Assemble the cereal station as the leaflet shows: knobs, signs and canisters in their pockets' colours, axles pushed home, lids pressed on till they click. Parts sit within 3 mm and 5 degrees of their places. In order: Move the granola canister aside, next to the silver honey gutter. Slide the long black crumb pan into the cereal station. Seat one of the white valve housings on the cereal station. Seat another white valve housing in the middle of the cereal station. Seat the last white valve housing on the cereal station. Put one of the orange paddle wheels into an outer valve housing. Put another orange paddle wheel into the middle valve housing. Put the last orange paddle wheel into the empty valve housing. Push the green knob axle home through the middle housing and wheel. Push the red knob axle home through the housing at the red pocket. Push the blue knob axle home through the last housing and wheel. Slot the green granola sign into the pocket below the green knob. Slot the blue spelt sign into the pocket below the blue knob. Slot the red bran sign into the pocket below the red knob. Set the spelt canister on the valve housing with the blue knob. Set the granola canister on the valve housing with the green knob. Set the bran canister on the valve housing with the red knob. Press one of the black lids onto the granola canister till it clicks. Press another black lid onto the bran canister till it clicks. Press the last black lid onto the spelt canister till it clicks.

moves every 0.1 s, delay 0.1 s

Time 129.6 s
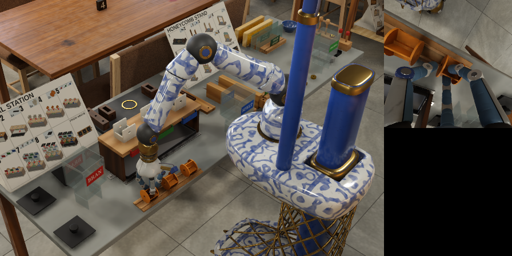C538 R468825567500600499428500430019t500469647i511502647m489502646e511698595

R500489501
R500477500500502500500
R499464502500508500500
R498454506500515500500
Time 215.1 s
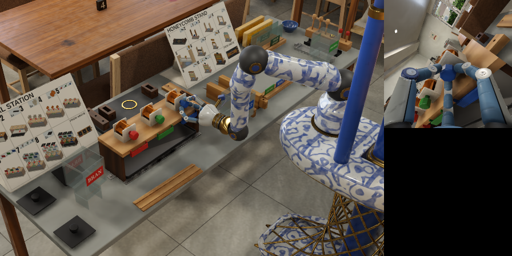C538 R499792652422497563500600504030t500478646i520512646m480512646e553713605

Rt500498500i501501500m499501500
R500498500t500493500i507504500m494503500
Rt500490501i512506500m490505500
R500499500t500491501
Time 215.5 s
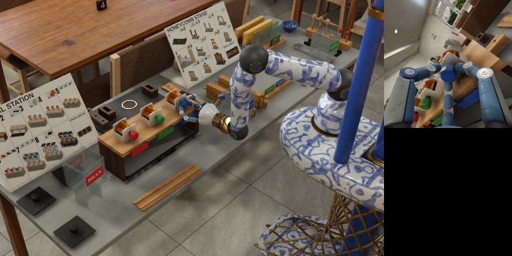C538 R499792652422497563500600504039t500473646i523514646m476515646e554712605

Rt500494500i506503500
Rt500497500m498501500
hold
Rt500502500i498499500m502499500
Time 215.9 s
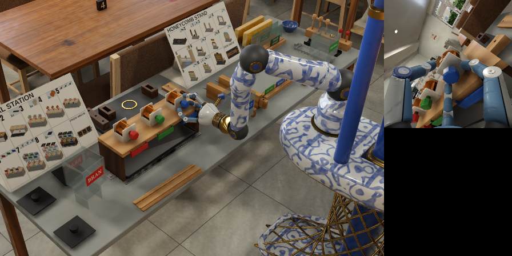C538 R499791653422497563500600504055t500465646i531518646m469518646e554712605

R500501500500502498500t500504500i496498500m504498500
R500502499500504497500
R500502498500505497500t500501500i498499500m502499500
R500502499500505497500t500506499i492495498m508495498
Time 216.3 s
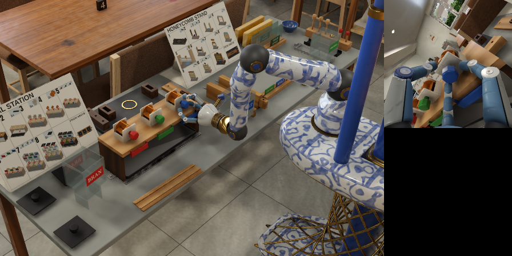C538 R499792652425500567503600504048t500469646i528516646m473516646e554711604

Rt500501500i499499500m501499500
Rt500505499i493496498m506497498
Rt500497501i503501501m497502501
Rm497503502
Rm496503502
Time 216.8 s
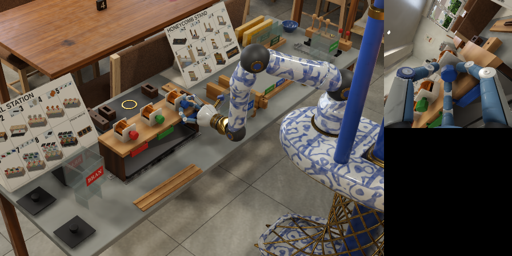C538 R499793652427501568505600504042t500470646i525514646m475514646e554711604

hold
Rt500506500i495498500m504498500
Rt500511500i490495500m509495500
Rt500506498i493496498m508496497
Rt500513494i483490492m519490491
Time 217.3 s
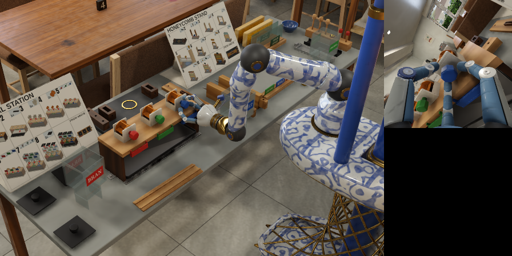C538 R499793652427501568505600504033t500476647i521512646m479512647e554711604

Rt500518491i476486486m525486485
Rt500520491i474486485m526486485
Rt500520491i473486484m526485484
Rm527485484
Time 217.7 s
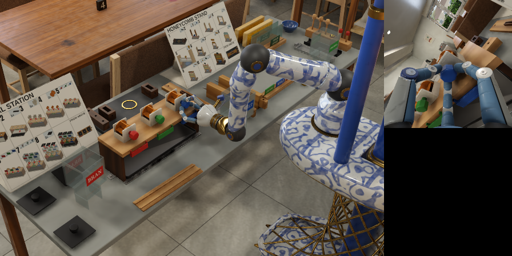C538 R499793652427501568505600504027t500479645i520510645m481510645e554711604

hold
hold
R501499500498500501500
R501499500496500504500
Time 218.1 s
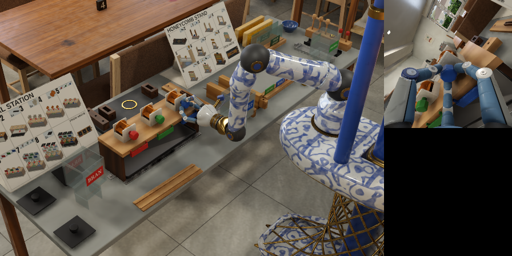C538 R499793652427501568505600504027t500479645i519511645m481510645e554711604

R500499500495501506500
R500500500494501506500
R500499500493500506500
R500499501493499506500
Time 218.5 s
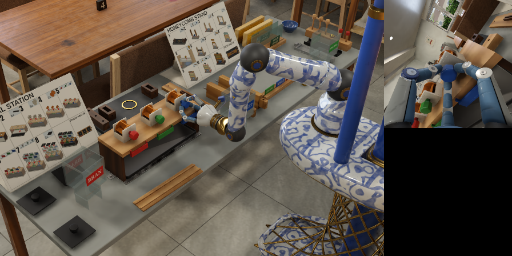C538 R499793652428501569497600495027t500479645i519511645m481510645e554711606

R500499501495500505500
R500500500
R500500500501500499500
R500500500504500496500
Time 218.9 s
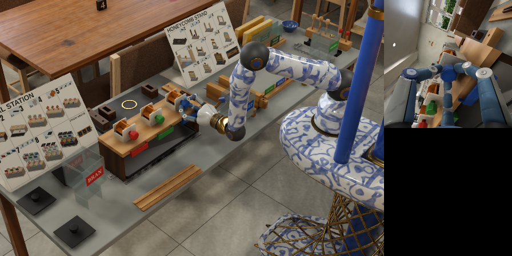C538 R499793652427501569492599490027t500479645i519511645m481510645e554711606

R499499501506500494500
R499500501507500494500
R499500501506500495500
hold
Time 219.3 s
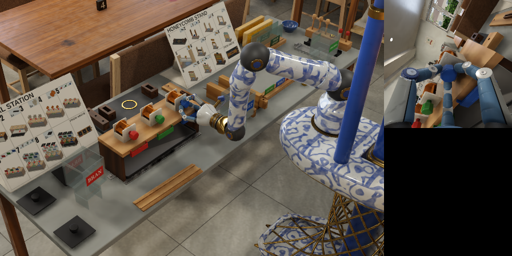C538 R499793653427501569499600498027t500479645i519511645m481510645e554711605

R500499500
hold
hold
Rt500510496i486493494m515492493
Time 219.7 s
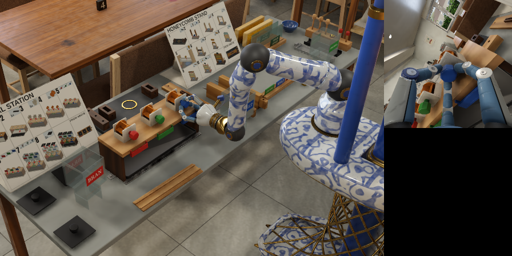C538 R498792653427501569501600500027t500479645i519511645m481510645e554711605

R500498500t500501500i499500500m501500500
Rt500499500i501500500m499500500
R500498500t500499500i501501500m499501500
Rt500498499i501501499m499500499
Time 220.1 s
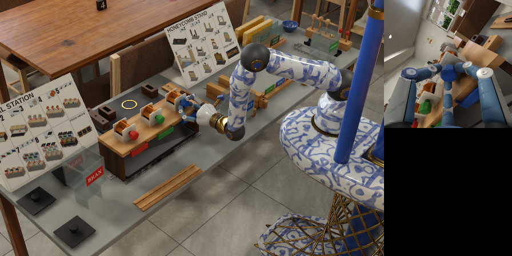C538 R498792653427501569501600500031t500477646i521512646m479511646e554710605

R500498501t500497500i502501500m498501500
Rt500491500i508505500m491505500
R501498500t500490501i511506501m488507500
Rt500491501i508505501m491506500
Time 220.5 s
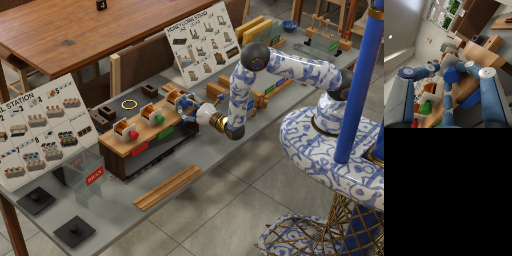C538 R499791653427501569501600500046t500470646i528516646m473515646e555710605

Ri503502501m496503501
hold
hold
R508500493t500499500
R516500485
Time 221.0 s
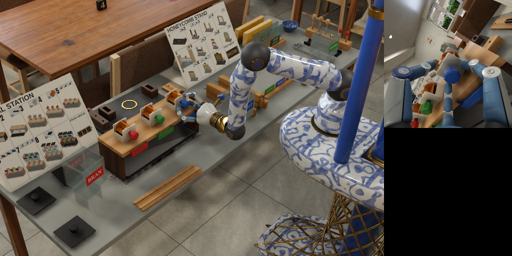C538 R499791652427501569501600500055t500465646i531518647m469518647e555710604

R520500480
R518500481
R511500489
hold
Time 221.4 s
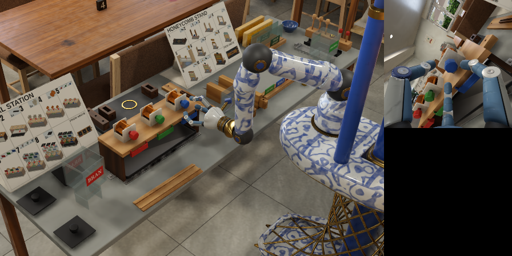C538 R507791645427501569501600500056t500464646i531518647m469518647e556709600

hold
R500500500
R501498500t500502500i497499500m503498500
R501489500499503502500t500508500i492496500m508495500
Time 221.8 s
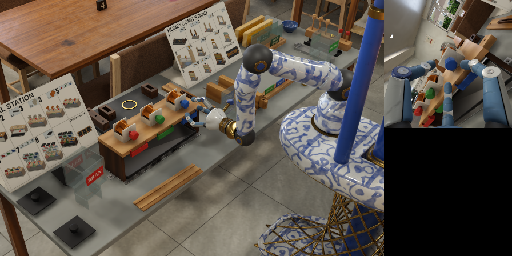C538 R507791645427501569501600500055t500465646i530518647m469518647e556709600

R502478502499506505500t500511500i489494500m511494500
R508468506498510509500t500511501i490494500m510494500
R515463511496514511500t500503499i495497498m506497498
R526465519494518514500t500511496i486492493m515491493
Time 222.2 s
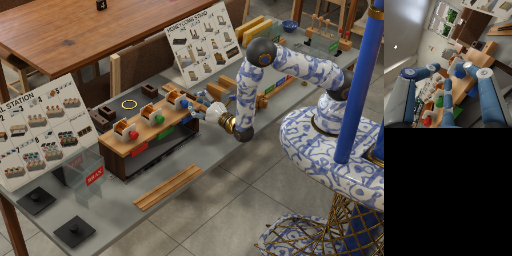C538 R511779647438496578489599496031t500476647i520512647m480512647e560700601

R536472526493521516500t500502499i498499499m502499499
R543478533490524518500t500508498i492495497m508495497
R546482537487526520500t500510497i489493495m511494495e514478525
R547486539483528521500t500498501i503501502m498501502
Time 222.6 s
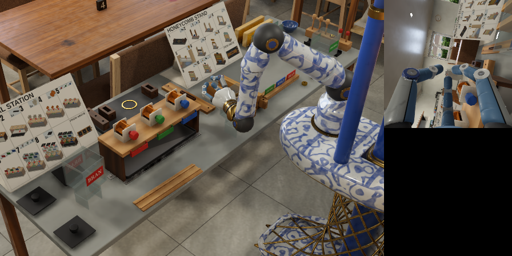C538 R528769661467497594463592490011t500484644i511506642m489506643e565691608

R547490540481528521500t500494503i508504504m492504504
R547494541478526520500m489506505
R546498542476524520500
R544502542473523520500
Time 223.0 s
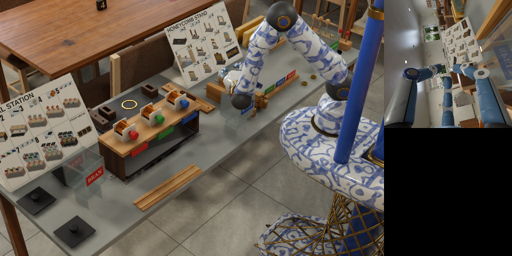C538 R548767678501523597433572484026t500479647i518510646m482510646e579677620

R543505542471521519500
R542508542470517518500
R543511542468515518500
R542515542466513518500
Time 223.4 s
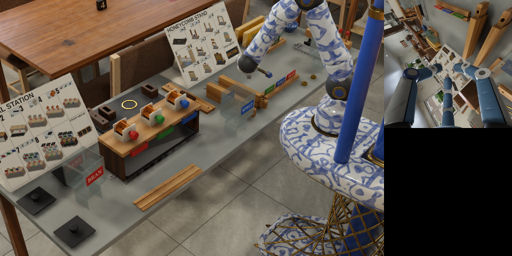C538 R566772695514564576412543480027t500478647i519510646m481510646e601665629

R540517541466510518500
R536518538469506517500
R531518536473503515500
R531521536473502514500
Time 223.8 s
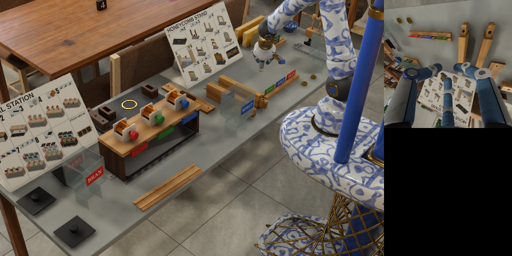C538 R581780710502592539403511478027t500478647i519510646m481510646e615664641

R533527539471500515500e544527567
R535532541469498517500
R535535542469495518500
R533537541471494517500
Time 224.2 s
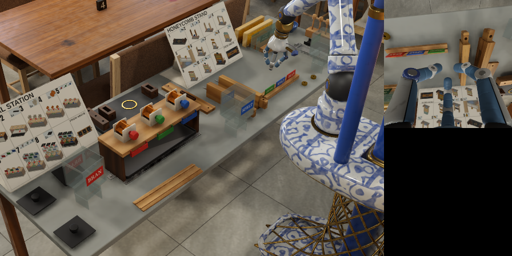C538 R594792727480598497404480479027t500478647i519510646m481510646e635681671

R531538538475494515500
R527538534479494512500
R521535526485495509500
R514532517490496506500
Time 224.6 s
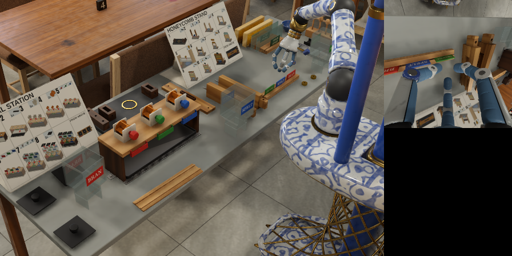C538 R605807742465587466412457481027t500478647i519510646m481510646e644715692

R507527507495497503500
R502521501
R499511499
hold
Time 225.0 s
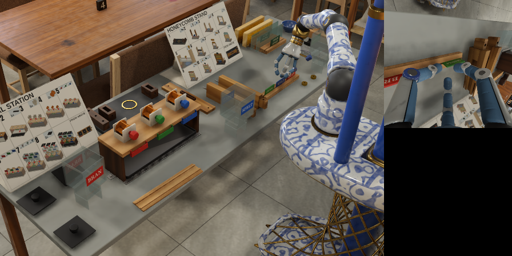C538 R607815744463585462414454481027t500478647i519510646m481510646e643728695

hold
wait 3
R499500500
hold
hold
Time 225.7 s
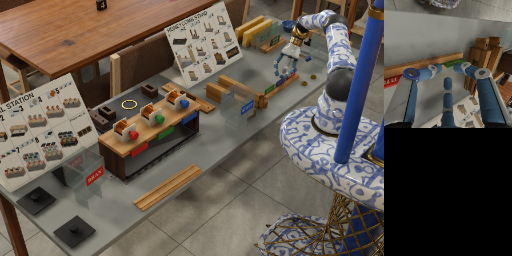C538 R607815744464585462413454480027t500478647i519510646m481510646e643728695

R493507499
R487515498500501500500
R484520496
R485521494
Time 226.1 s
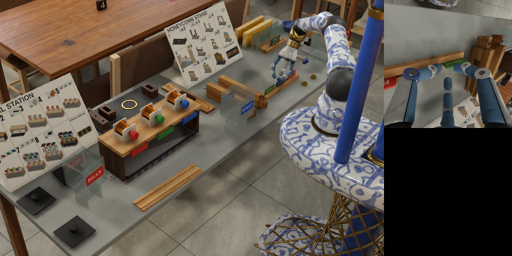C538 R602821743463585462413454481027t500478647i519510646m481510646e640730696

R489519493
R493515493
R496509495
hold
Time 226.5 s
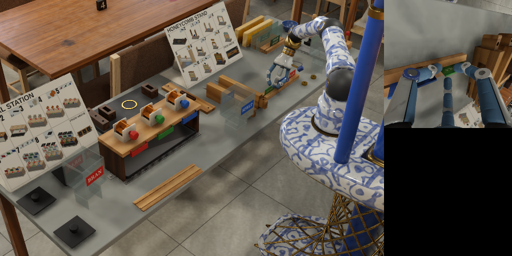C538 R599827740463585462413454481027t500478647i519510646m481510646e639732696

hold
hold
Rt500505500i496498500m504498500
hold
Rt500505500i496498500m504498500
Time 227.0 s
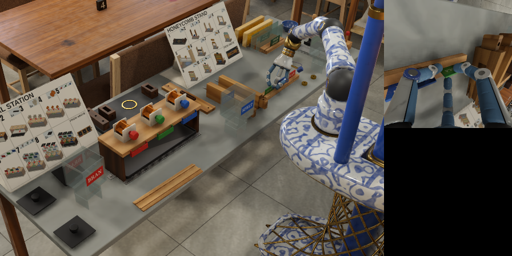C538 R599827740463585462413454481022t500482647i517509646m483509647e639732696

R500500500t500505500i496498500m504498500
Rt500505500i496498500m504498500
Rt500505500i496498500m504498500
Rt500505500i496498500m504498500
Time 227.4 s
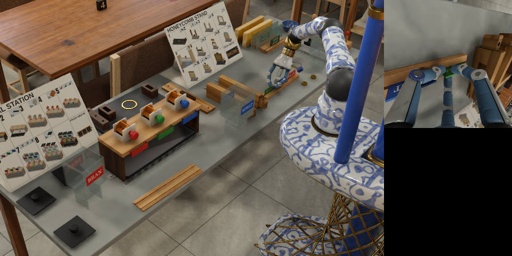C538 R599827740463585462413454481011t500487647i512507647m488507647e639732696

Rt500505500i496498500m504498500
Rt500506500i496498500m505497500
Rt500506500i495497500m500499500
Rt500505499i495497500
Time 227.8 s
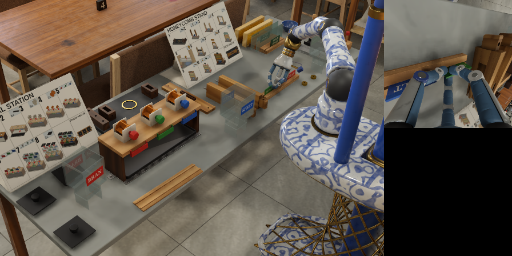C538 R599827740463585462413454481005t500492648i509505647m489507648e639732696

Ri495497500
Rt500511494i490494493m515491492
Rt500519488i480488483m525485483
Rt500525483i473484475m532481475
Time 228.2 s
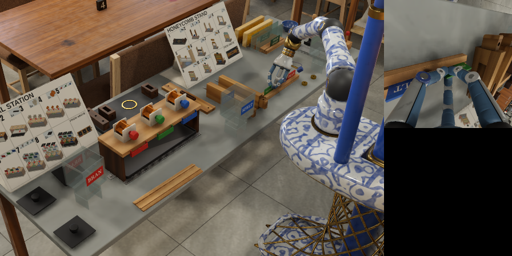C538 R599827740463585462413454481000t500494647i506503646m490506647e639732696

hold
Rt500518489i480488485m524485483
Rt500517490i482489486m522486485
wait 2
R500488500
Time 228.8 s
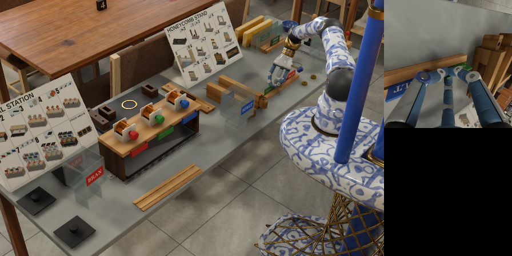C538 R599827740463585462413454481000t500494647i505503646m490506647e639732696

R499476499
R496465496
R490460491
R480459482t500518489i480488485m524485483
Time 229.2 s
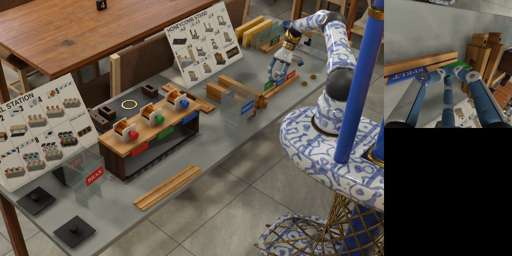C538 R597814738463585462413454481000t500494647i506503646m491506647e640721694

R470462473t500520487i478487482m526484480
R463464467t500522485i475486479m529483477
R460467464t500523484i474485478m530482476
R458468461
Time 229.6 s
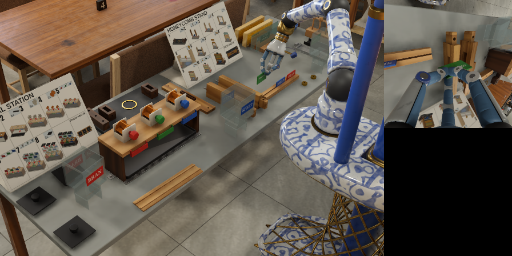C538 R582799725463585463413455481000t500495646i505503646m491507647e637702687

R457470460499500501500
R455472459
R455474459
R454476457499502500500m529482476
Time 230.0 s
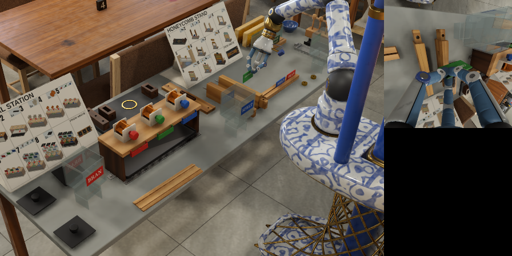C538 R564787708463585462413454482000t500495646i506503646m491506647e631689678

R455479457499503501500
R454481456500502501500
R454484456500502501500
R454487456t500521486i477486480m527483479
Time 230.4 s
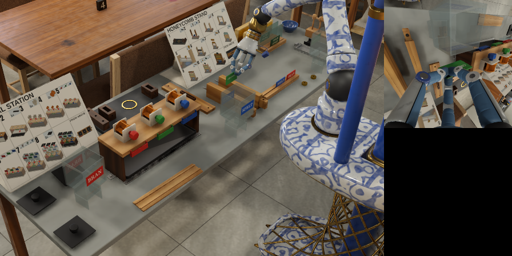C538 R545779689462585464412454485000t500495646i506503646m491506647e623680670

R454488455t500523484i474485477m529482476
R454490455500500501500
R454493454501500502500i474485478
R453495454502500502500t500521486i477486480m527483479
